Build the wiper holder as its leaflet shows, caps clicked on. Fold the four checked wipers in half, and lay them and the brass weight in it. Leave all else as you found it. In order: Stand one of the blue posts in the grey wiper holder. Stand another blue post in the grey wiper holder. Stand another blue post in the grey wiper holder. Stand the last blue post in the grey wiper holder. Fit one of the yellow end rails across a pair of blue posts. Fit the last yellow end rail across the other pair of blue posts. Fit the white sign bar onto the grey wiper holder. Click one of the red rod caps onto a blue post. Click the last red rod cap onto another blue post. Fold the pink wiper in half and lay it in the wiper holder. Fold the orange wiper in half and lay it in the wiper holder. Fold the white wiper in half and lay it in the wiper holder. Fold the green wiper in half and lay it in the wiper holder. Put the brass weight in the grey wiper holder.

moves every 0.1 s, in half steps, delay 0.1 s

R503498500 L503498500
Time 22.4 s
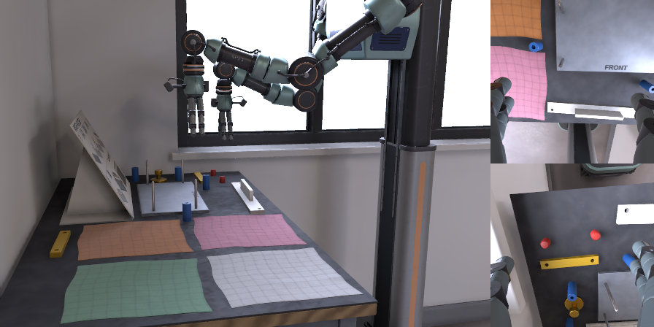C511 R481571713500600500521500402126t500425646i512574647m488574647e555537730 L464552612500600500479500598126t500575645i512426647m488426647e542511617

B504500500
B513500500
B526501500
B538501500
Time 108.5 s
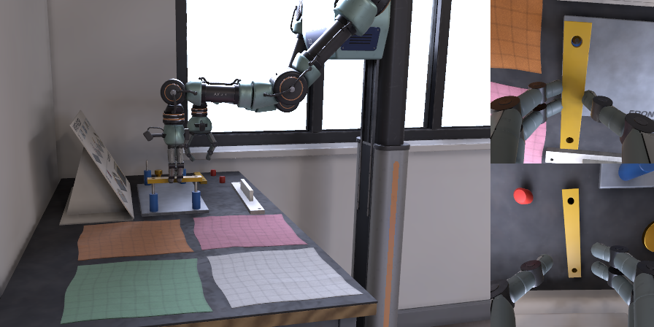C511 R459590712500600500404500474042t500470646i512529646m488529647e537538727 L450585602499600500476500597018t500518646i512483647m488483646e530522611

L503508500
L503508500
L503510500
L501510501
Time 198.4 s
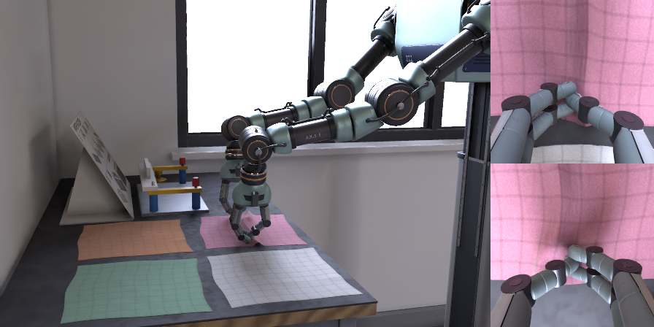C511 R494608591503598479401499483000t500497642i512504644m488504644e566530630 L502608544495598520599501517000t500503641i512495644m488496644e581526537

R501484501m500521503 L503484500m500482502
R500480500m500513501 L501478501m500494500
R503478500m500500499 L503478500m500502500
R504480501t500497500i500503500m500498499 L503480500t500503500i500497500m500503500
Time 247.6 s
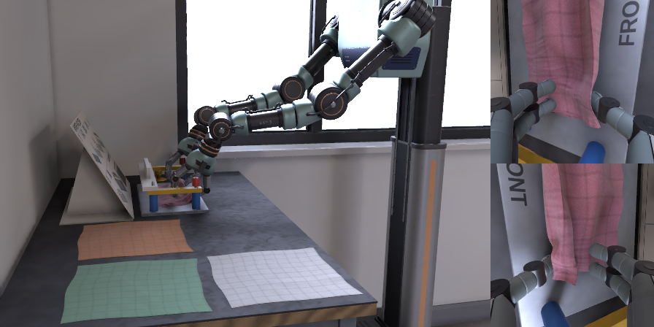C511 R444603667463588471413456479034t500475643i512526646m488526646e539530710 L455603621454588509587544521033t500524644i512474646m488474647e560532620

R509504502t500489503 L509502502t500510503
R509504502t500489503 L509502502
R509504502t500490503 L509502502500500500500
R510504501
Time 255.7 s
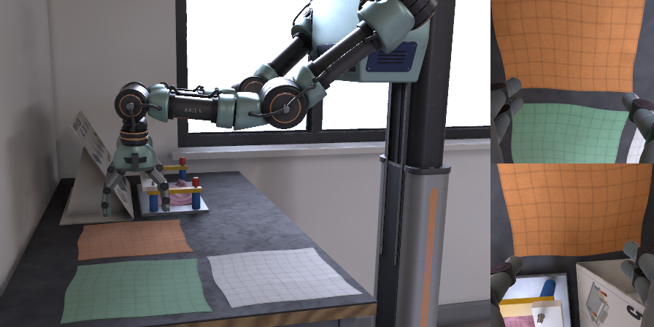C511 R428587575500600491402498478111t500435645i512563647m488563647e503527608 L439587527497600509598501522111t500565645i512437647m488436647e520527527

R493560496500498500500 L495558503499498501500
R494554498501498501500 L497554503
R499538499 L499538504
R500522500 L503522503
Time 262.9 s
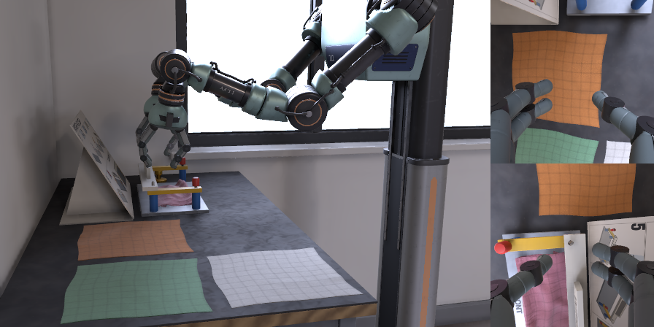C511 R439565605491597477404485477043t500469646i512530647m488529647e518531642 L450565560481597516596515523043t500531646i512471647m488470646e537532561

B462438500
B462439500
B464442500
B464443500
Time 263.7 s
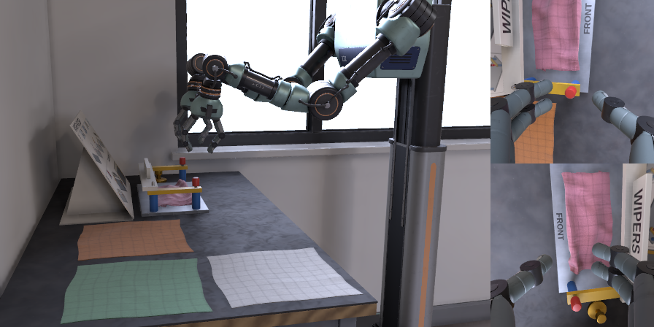C511 R458565658490597476404485477043t500469646i512530647m488529647e537530694 L469565614481597516596515523043t500531646i512471647m488470646e556531613

B484475500
B489483500
hold
hold
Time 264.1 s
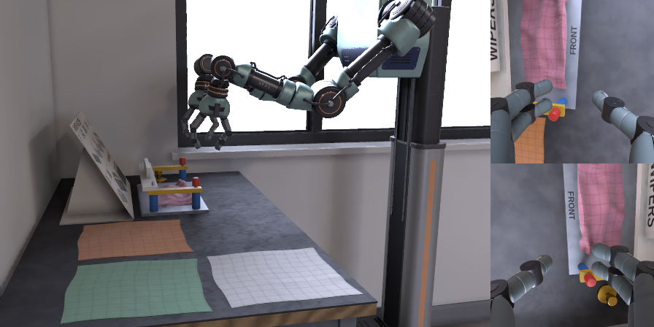C511 R462565670491597476404485477043t500469646i512530647m488529647e541530706 L473565626481597516596515523043t500531646i512471647m488470646e560531626

hold
hold
hold
hold
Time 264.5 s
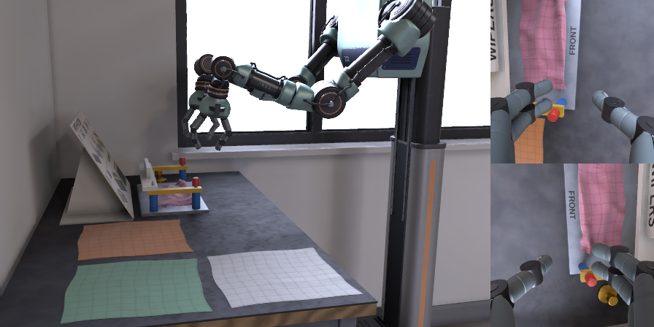C511 R462566669491597477404485477043t500469646i512530647m488529647e541530706 L473566625481597516596515523043t500531646i512471647m488470646e560531626

hold
hold
hold
hold
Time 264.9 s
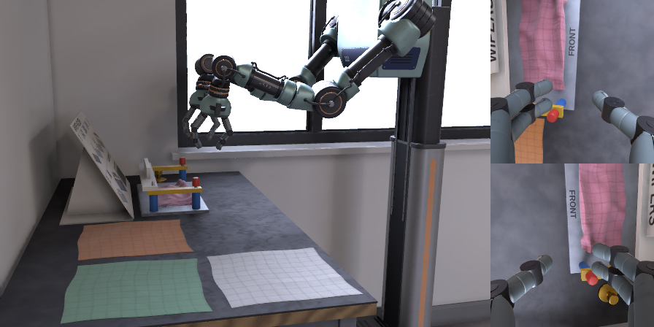C511 R462565670491597477404485477043t500469646i512530647m488529647e541531707 L473565626481597516596515523043t500531646i512471647m488470646e560532626

hold
R504500501 L504500501
R504512501e497512500 L504512501e497512497
R503530500e496528502 L501530501e497530497
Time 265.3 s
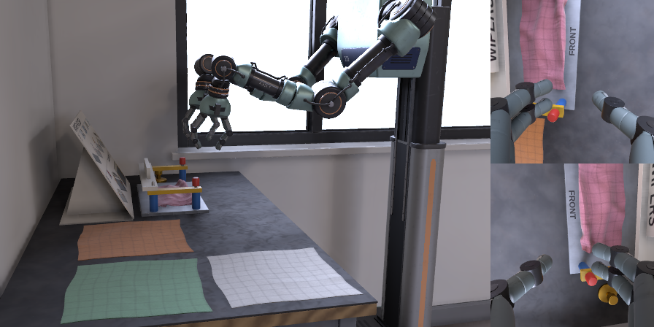C511 R462566670491597477404485477043t500469646i512530647m488529647e541531707 L473565626481597516596515523043t500531646i512471647m488470646e560532626

R501544501e496542502 L501544501e497542497
R500540500e494540500 L500540500e497542497
R501530501e494532500 L503530500e497532497
R503512500e496516499 L503512500e497516497
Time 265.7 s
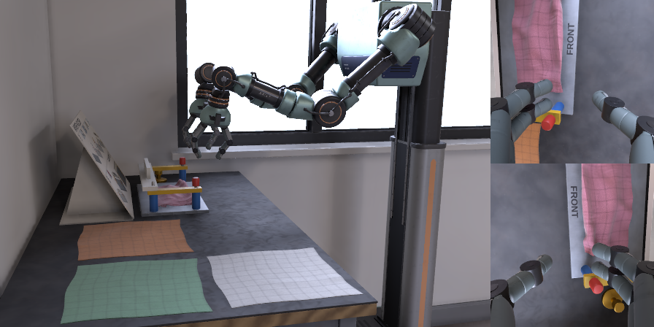C511 R462574670491597477404485477043t500469646i512530647m488529647e541538707 L473573626481597516596515523043t500531646i512471647m488470646e560539626

hold
hold
hold
hold
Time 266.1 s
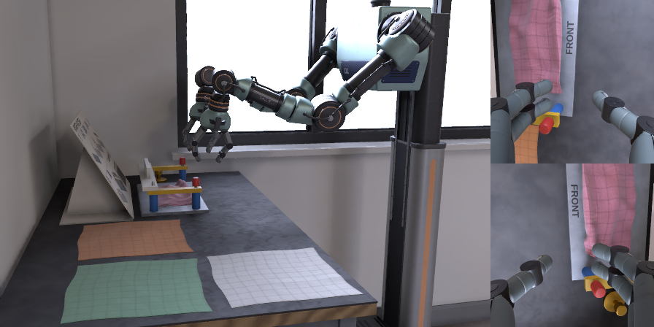C511 R462575670491597477404485477043t500469646i512530647m488529647e541540706 L473575626481597516596515523043t500531646i512471647m488470646e560541626

R497506500 L497508500
R491514498 L493514499
R487522494501500501500 L487522499499500501500
R483526493 L483528498
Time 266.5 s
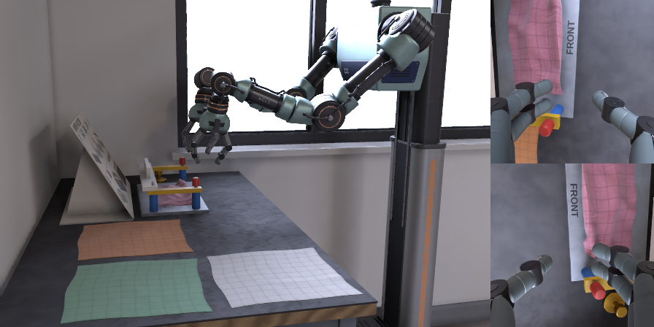C511 R461577670491597477404485477043t500469646i512530647m488529647e540540707 L472577625481597516596515523043t500531646i512471647m488470646e560541626

R480532493500500503500 L479534500499500501500
R477534493502500504500 L477536499499500501500
R478536491502502504500 L477536499497500503500
R478536491 L479538500
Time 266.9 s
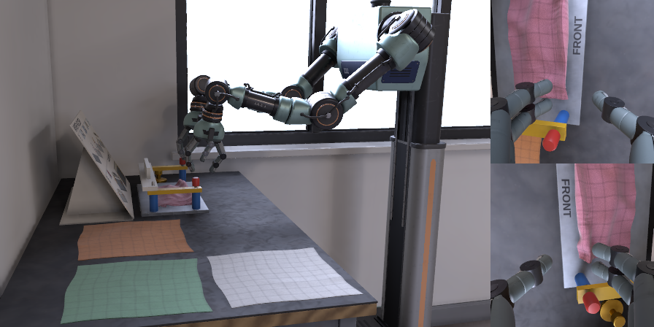C511 R457583668489597478404484477043t500469646i512530647m488529647e538538707 L467583625480597515596516523043t500531646i512471647m488470646e558539624

R480534493500500503500 L480536498
R483536495500500503500 L483538498499500501500
R487538497 L486540498
R491540498 L492540501
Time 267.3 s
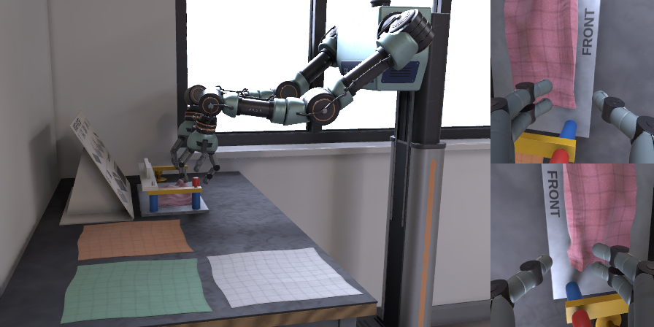C511 R452591666488597478404483477043t500469646i512530647m488529647e534533707 L463592625480597514596517523043t500531646i512471647m488470646e555536623

R494538498 L496538499
R499536499 L499536499
R500528500 L499530499
R500520500 L500520500
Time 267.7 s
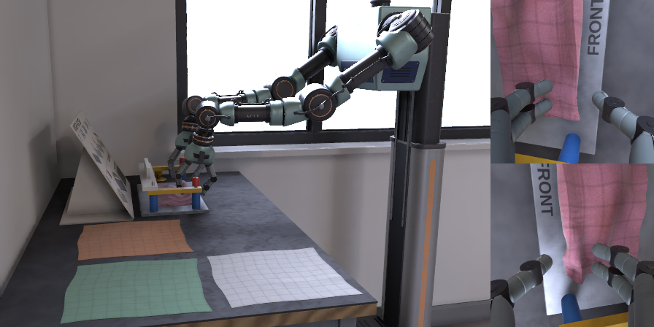C511 R450600666488597478404483477043t500469646i512530647m488529647e531529707 L461601624480597514596517523043t500531646i512471647m488470646e552533621

R501508501 L503510500
hold
hold
R504498501
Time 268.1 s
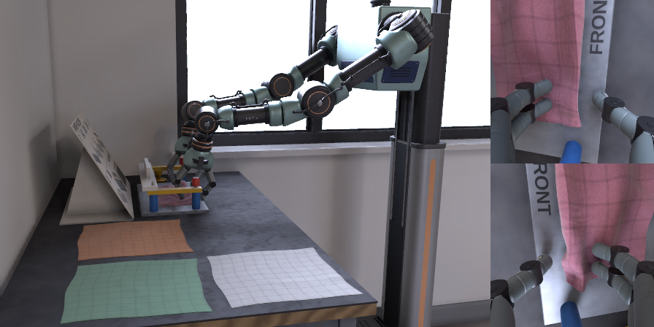C511 R449603666487597478404482477043t500469646i512530647m488529647e529527707 L460603624479597514596517523043t500531645i512471647m488470646e551531620

hold
Lt500501500
hold
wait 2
R507494501
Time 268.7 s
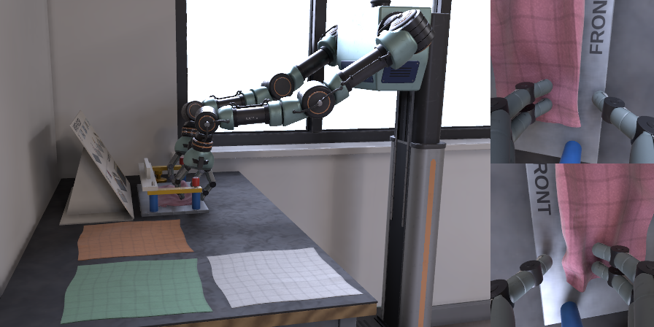C511 R449603666487597478404482477043t500469646i512530647m488529647e529527707 L460604624479597514596517523043t500531645i512471647m488470646e551531620

hold
hold
hold
Rt500504500i500495500m500495500 Lt500497500i500504500m500503500
Rt500505500m500494500 Lt500496500i500505500m500504500
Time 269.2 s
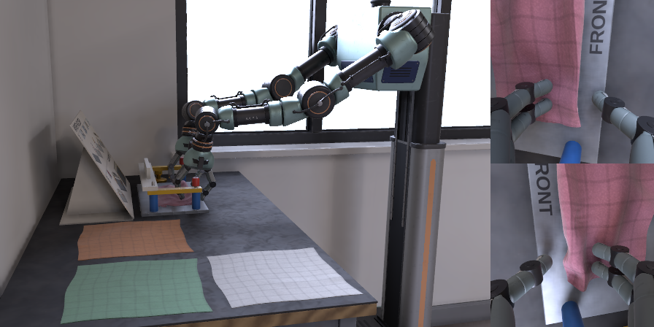C511 R450603666487597478404482477043t500469646i512530647m488529647e530528707 L460604624479597514596517523043t500531645i512471647m488470646e551531620

Rt500505500i500494500 L503500500t500496500i500505500
Rt500505500i500494500m500494500 Lt500496500i500505500m500504500
Rt500505500i500494500m500494500 Lt500496500i500505500m500504500
R503498503t500505500i500494500m500494500 Lt500496500i500505500
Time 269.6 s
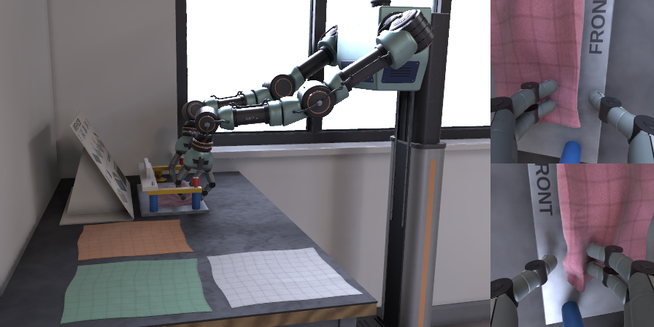C511 R450603666487597478404482477030t500475646i512523647m488522647e530528707 L460604624480597514596517523034t500526645i512476647m488474646e551531620

Rt500505500i500494500m500494500 Lt500496500i500505500m500504500
Rt500505500i500494500m500494500 Lt500496500i500505500m500504500
Rt500505500i500494500m500494500 Lt500496501i500505500
Rt500505500i500494500m500494500 Lt500496501i500505500m500504501
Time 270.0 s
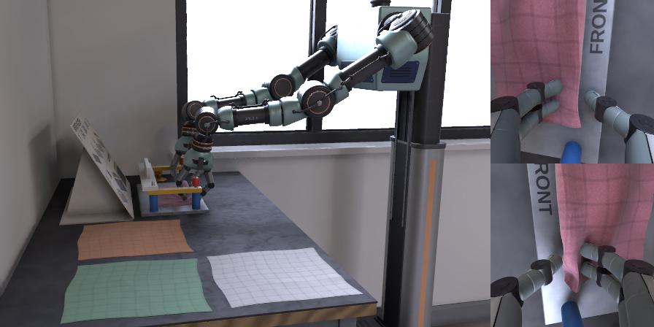C511 R449603666487597478404482477017t500481646i512516647m488515647e530528707 L460604624479597514596517523024t500521645i512482647m488479646e551531620

Rt500505500i500494500m500494500 Lt500496500i500505500m500504500
Rt500505500i500494500m500494500 Lt500494500i500505500m500504500
Rt500505500i500494500m500494500 Lt500494500i500505500m500505500
Rt500506499i500493499m500493499 Lt500495500i500505500m500505500
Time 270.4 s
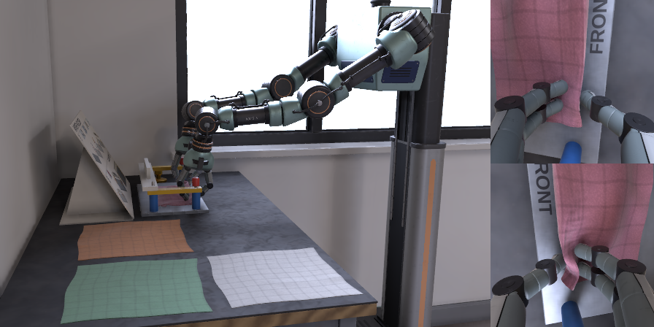C511 R449603666487597478404482477006t500486646i512510647m488510647e530528707 L460604624479597514596517523013t500516646i512488647m488483646e551531620

Rt500506499i500493499m500493499 Lt500495500i500505500
Rt500506499i500494499m500493499 Lt500495500i500505500m500505500
Rt500503500i500494500 Lt500495500i500505500m500505500
Rt500513494i500489495m500489495 Lt500495500i500506500m500505500
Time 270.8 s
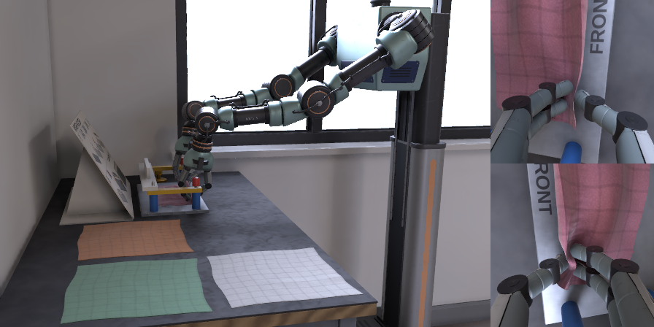C511 R449603666487597478404482477000t500489646i512506648m488505648e530528707 L460604624479597514596517523002t500510646i512493647m488488647e551531620

Rt500526486i500479489m500480489 Lt500494500i500506500m500505500
Rt500535477i500473483m500473483 Lt500493499i500506499m500506500
Rt500534478 Lt500498498m500507499
Lt500498498i500505498m500508499
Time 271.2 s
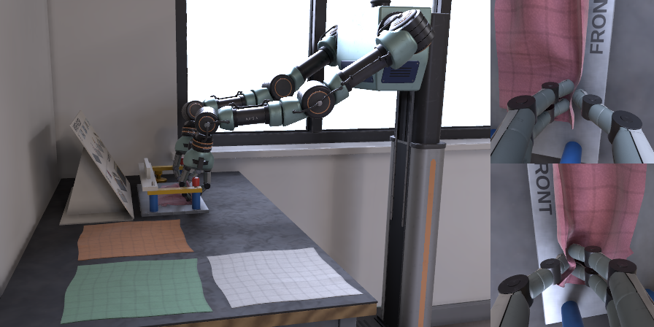C511 R449603666487597478404482477000t500491646i512504647m488503647e530528707 L460604624479597514596517523000t500509648i512494649m488490648e551531620

Lm500509499
Rt500531480 Lt500489496i500509496m500507497
L504498501t500477489i500518491m500515492
Lt500467480i500526485m500523486
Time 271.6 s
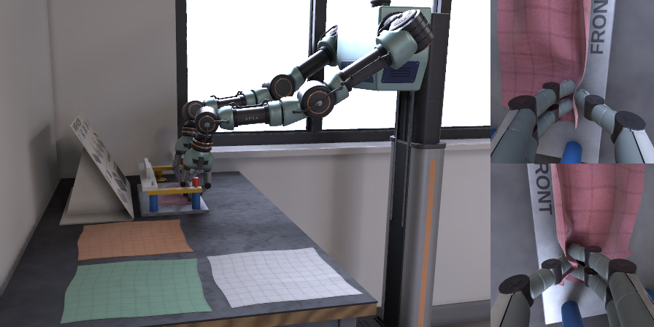C511 R449603666487597478404482477000t500492645i512504647m488503647e530528707 L460604624479597514596518523000t500510647i512495648m488494648e551531620

Lt500465476i500529482m500526484
Lt500466477m500525485
Li500528483
Rm500475485 Lt500468479
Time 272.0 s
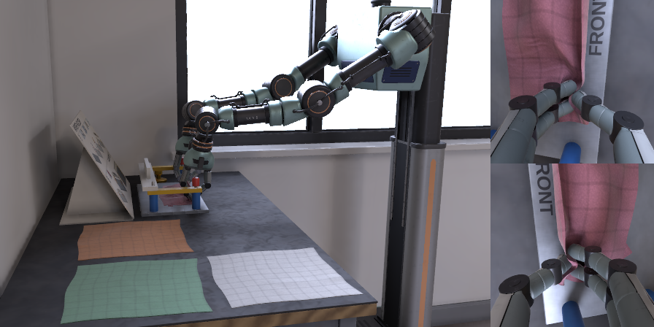C511 R450603666487597478404482477000t500492645i512504647m488503647e530528707 L460604625479597514596517523000t500507645i512497647m488496646e551531620

R503498503
L506500500
hold
R503498503
L504500498
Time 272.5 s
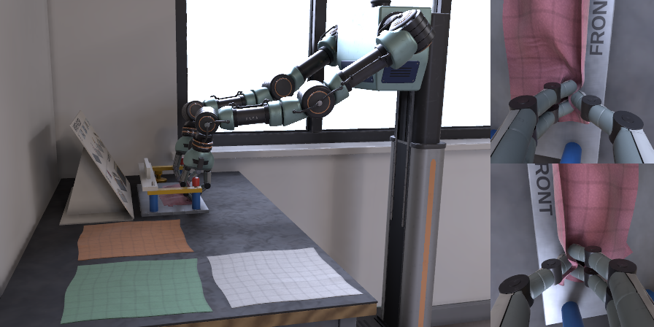C511 R450603666487597478404482477000t500492645i512504647m488503647e529528707 L460604625479597514596518523000t500507645i512497647m488496646e551531620

hold
hold
L506500500
R504500501 L506502500
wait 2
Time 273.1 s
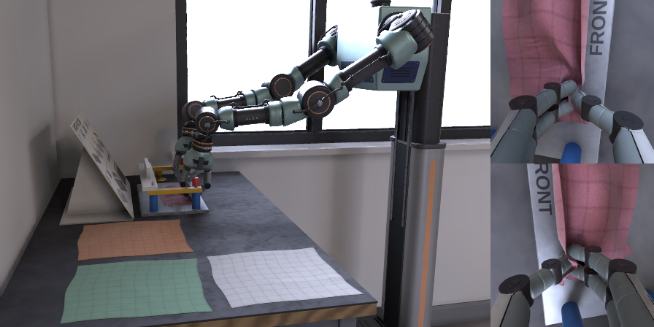C511 R450603666487597478404482477000t500492645i512504647m488503647e529528707 L460604625479597514596518523000t500507645i512497647m488496646e551531620

hold
R503498503 L507502498
hold
hold
hold
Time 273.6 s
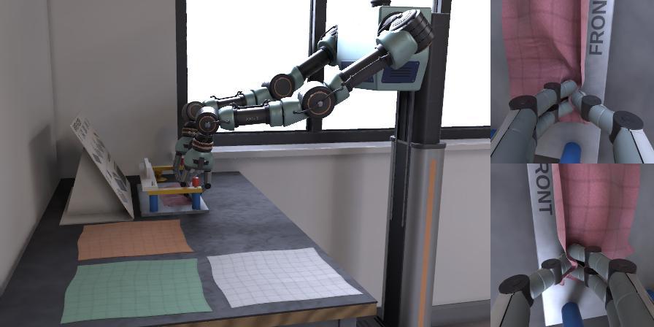C511 R450603666487597478404482477000t500492645i512504647m488503647e529527707 L460604625479597514596518523000t500507645i512497647m488496646e551532621

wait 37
R504490501 L504494498
R504480501 L503484500
R504468501 L500472500
R503460500500500503500 L497460500499500501500
R500454500 L496454499
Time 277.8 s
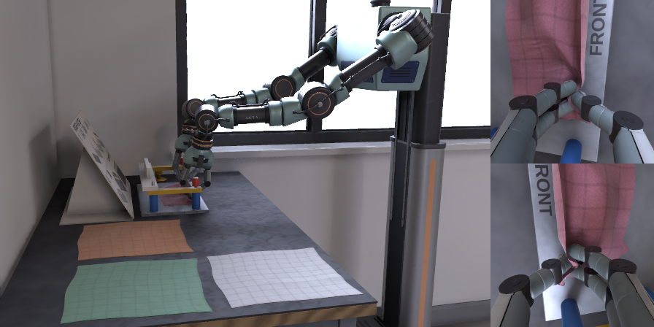C511 R449600666487597478404482477000t500492645i512504647m488503647e531529707 L460602625479597514596517523000t500507645i512497647m488496646e551532621

R497452497500500503500 L494450498500500503500
R493450496 L493450496500500503500
R493452496500500503500 L493452496499500504500
R493450499499500504500 L491450498
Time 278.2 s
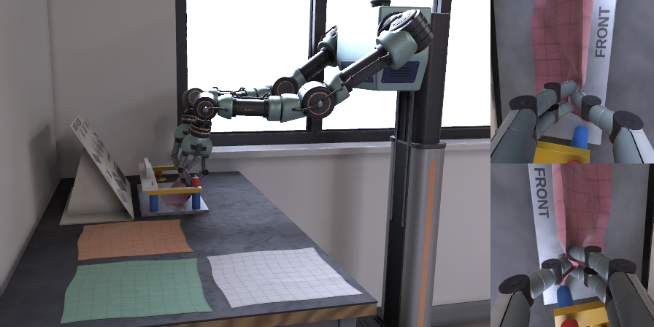C511 R448591665485597478405481477000t500492645i512504647m488502647e532530706 L458592624478597513596519523000t500507645i512497647m488496646e551532621

R493452499 L490450499
R493452499500500503500 L490450499500500503500
R491452498499500504500 L491452498499500504500
R490452496499500504500 L490452496498500506500
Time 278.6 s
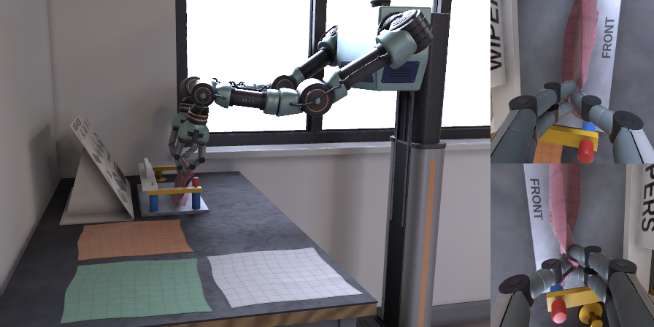C511 R446582664483596478405478477000t500492645i512504647m488502647e531529706 L456583624476596513595521523000t500507645i512497647m488496646e550530621

R489452498498500506500 L487452497498500506500
R487452499499500507500 L486452498499500507500
R487454499499500507500 L487454497499500507500
R487454497498500506500 L487452497499500507500
